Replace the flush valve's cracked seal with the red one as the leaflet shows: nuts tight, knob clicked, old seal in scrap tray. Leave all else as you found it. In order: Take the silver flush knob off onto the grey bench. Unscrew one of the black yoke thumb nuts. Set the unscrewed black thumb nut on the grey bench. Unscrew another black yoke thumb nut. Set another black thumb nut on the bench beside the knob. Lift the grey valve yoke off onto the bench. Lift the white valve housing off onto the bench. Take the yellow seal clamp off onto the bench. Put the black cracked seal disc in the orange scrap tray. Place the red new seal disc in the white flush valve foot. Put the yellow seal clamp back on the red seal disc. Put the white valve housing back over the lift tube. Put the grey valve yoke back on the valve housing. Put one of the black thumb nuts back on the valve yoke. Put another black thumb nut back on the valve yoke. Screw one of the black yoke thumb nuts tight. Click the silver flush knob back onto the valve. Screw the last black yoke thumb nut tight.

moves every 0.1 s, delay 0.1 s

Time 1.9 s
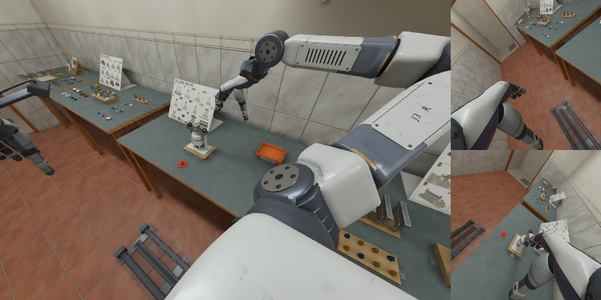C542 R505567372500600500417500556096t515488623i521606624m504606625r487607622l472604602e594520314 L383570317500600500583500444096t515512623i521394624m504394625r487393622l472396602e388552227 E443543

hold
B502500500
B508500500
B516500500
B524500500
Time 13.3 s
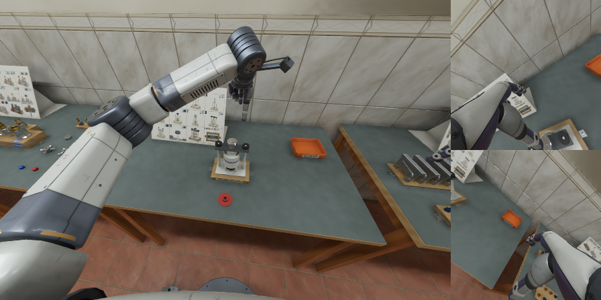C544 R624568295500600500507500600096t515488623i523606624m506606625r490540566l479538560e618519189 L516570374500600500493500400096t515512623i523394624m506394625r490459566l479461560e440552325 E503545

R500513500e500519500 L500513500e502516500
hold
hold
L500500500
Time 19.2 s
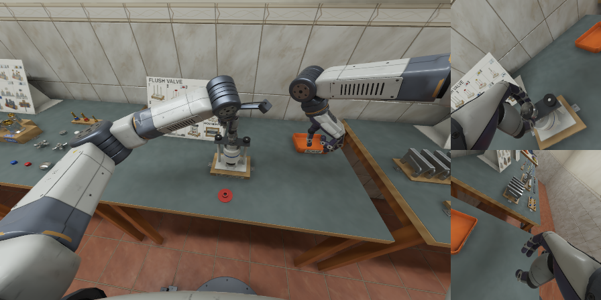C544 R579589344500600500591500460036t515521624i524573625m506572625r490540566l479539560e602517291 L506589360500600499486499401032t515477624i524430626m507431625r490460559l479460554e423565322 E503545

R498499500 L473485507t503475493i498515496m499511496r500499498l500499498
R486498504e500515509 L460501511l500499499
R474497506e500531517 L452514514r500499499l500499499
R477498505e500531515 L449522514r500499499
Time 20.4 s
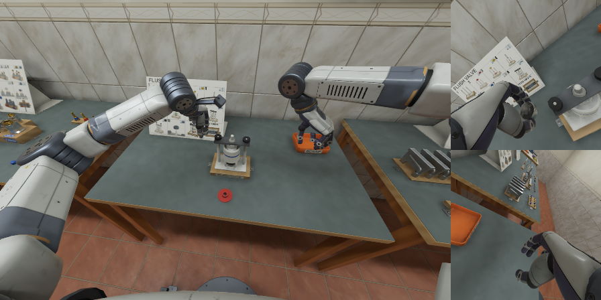C544 R571588346499600500591501460036t515521624i524573625m506572625r490540566l479539560e601527297 L478591368500600500486500401031t515477624i524430626m505432625r490458556l478458551e400568313 E503545

L484518504
L490511502
hold
hold
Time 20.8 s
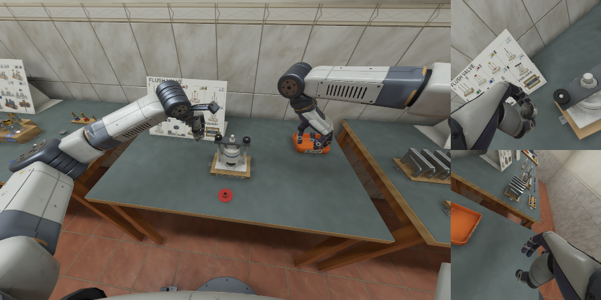C544 R571588346500600500591501460036t515521624i524573625m506572625r490540566l479539560e602527297 L473596369500600500486500401031t515477624i523430626m505432625r490458556l478458551e397571310 E503545

hold
R498500499 L492508503
L485516504
R498500500501499500500 L488514503
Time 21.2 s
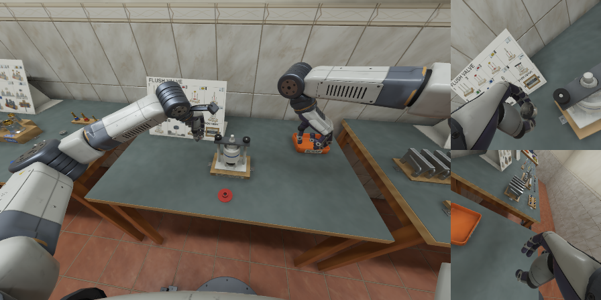C544 R570588346499600500591501460036t515521624i524573625m506572625r490540566l479539560e601527297 L472597370500600500486500401031t515477624i523430626m505432625r490458556l478458551e396571310 E503545

L495506501
R501500500
hold
hold
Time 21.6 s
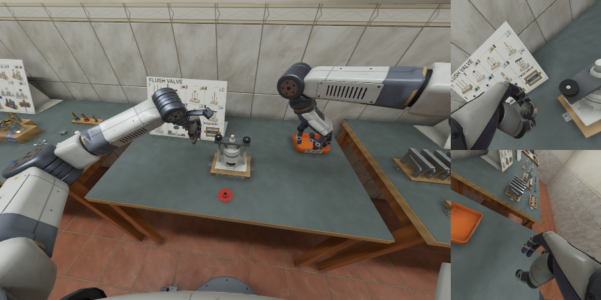C544 R570588346499600501592501460036t515521624i524573625m506572625r490540566l479539560e601527297 L469601371500600500486500401031t515477624i523430626m505432625r490458556l478458551e394573308 E503545

R498499500 L491510502e494501495
L484518504e488503490
L486516504
hold
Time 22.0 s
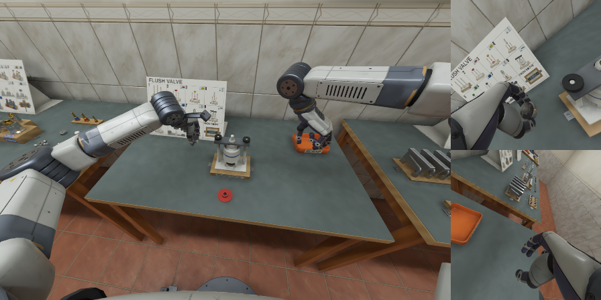C544 R570588346499600501592501460036t515521624i524573625m506572625r490540566l479539560e601527297 L466604371500600500486500401031t515477624i523430626m505432625r490458556l478458551e391573306 E503545

hold
R501501500500500501500
hold
hold
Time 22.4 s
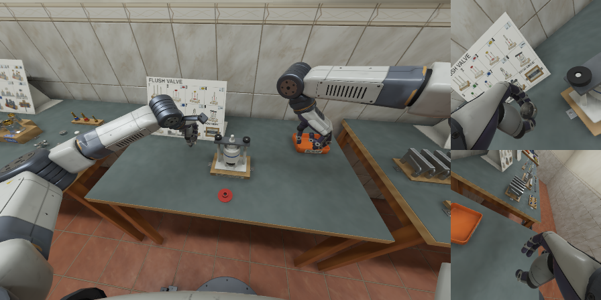C544 R570588346499600501592501460036t515521624i524573625m506572625r490540566l479539560e601527297 L464606372500600500486500401031t515477624i523430626m505432625r490458556l478458551e390574305 E503545

R498499499 L493509502
L487516503
L489514503
L495505501
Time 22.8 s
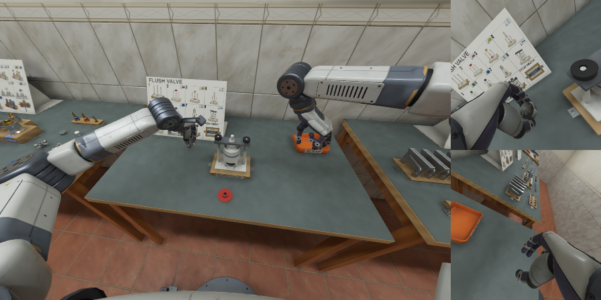C544 R569588346499600501592502460036t515521624i524573625m506572625r490540566l479539560e601527297 L462609373500600500486500401031t515477624i523430626m505432625r490458556l478458551e389575304 E503545

L500500500
hold
hold
hold
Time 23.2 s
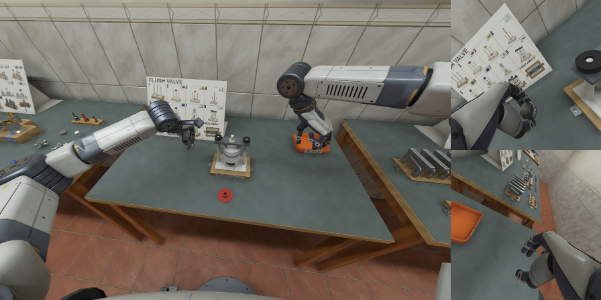C544 R569587346499600501592502460036t515521624i524573625m506572625r490540566l479539560e601527297 L461610373500600500486500401031t515477624i523430626m505432625r490458556l478458551e388575303 E503545

R499500500e501503501 L492511502
L485520504t501475493m501510497
L487517503t501474492i498516495m501511496
L495506502t501475493i498515496m501510497
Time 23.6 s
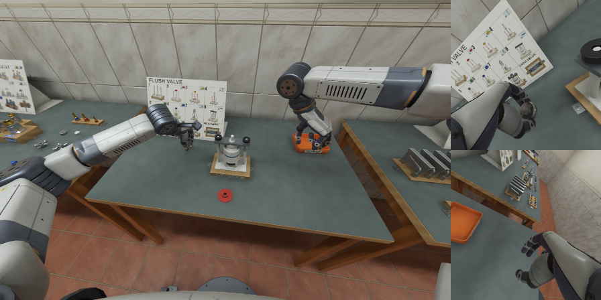C544 R569588346499600501592502460036t515521624i524573625m506572625r490540566l479539560e601528297 L458615374500600500486500401031t515477624i523430626m506431625r490458556l478458551e387577301 E503545

R500500500
Lt503475493
hold
R499499500 L497504501
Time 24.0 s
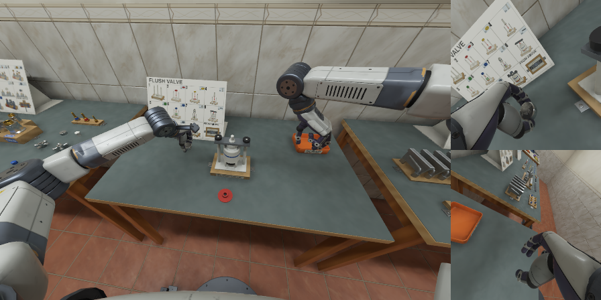C544 R569588346499600501592502460036t515521624i524573625m506572625r490540566l479539560e601528297 L457616374500600500486500401032t513477624i523430625m507431625r490458556l478458551e386577300 E503545

R498499500 L491513502
L489515502
L493509501
hold
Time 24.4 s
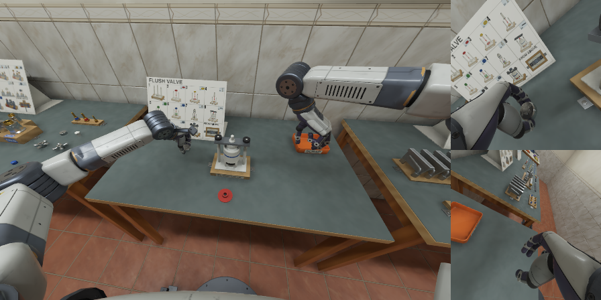C544 R569587346499600501592502460036t515521624i524573625m506572625r490540566l479539560e601527297 L454620375500600500486500401032t513477624i523430626m507431625r490458556l478458551e385579299 E503545

hold
Lt504475493m499511496
hold
R501499500
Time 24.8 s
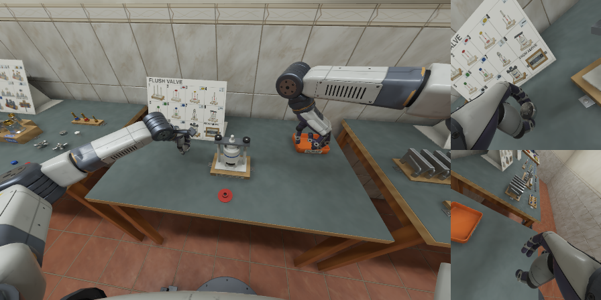C544 R569587346499600501592502460036t515521624i524573625m506572625r490540566l479539560e601527297 L453621375500600500486500401032t514477624i523430626m507431625r490458556l478458551e385579298 E503545

R504498500501500500500
R509495500502500499500
R513492500502500498500
R517488499502500497500e506489490
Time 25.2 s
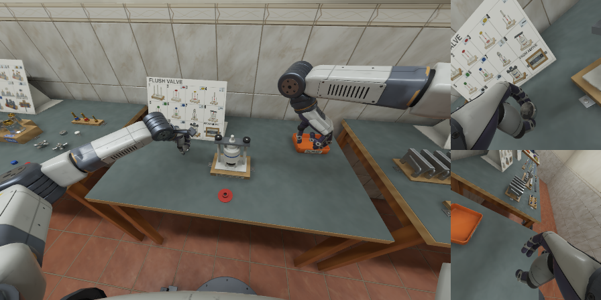C544 R570587346499600502592502460036t515521624i524573625m506572625r490540566l479539560e602527296 L454621375500600500486500401032t515477624i523430626m507431625r490458556l478458551e385579298 E503545

R522485499502500497500e507486487
R526483498502501496500e509485485
R530481496503502495500e511485482
R534479494503502495500e512484479
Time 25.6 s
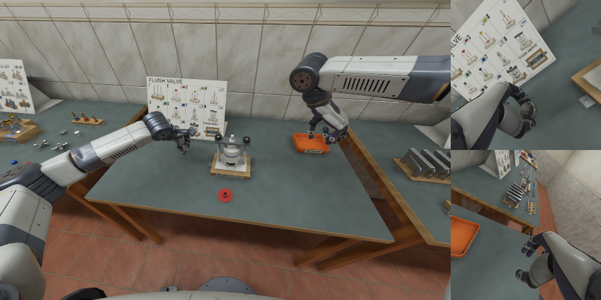C544 R579581345504600505592499460036t515521624i524573625m506572625r490540566l479539560e606522291 L454621375500600500486500401032t515477624i523430626m507431625r490458556l478458551e385579298 E503545

R537477493503501495500e513484476
R539475490503502495500e514483473
R542474486503502495500e515484470
R543475483502503496500e516486467
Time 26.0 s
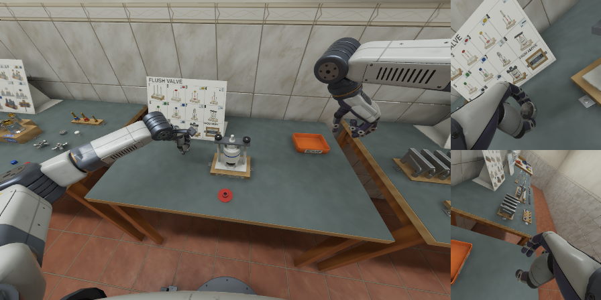C544 R594571342511599510590494458036t515521624i524573625m506572625r490540566l479539560e611515281 L454621375500600500486500401032t515477624i523430626m507431625r490458556l478458551e385579298 E503545

R545476480502503496500e516488465
R545477477502503496500e517490462
R545480473e517493460
R544484471501502499500e517497459
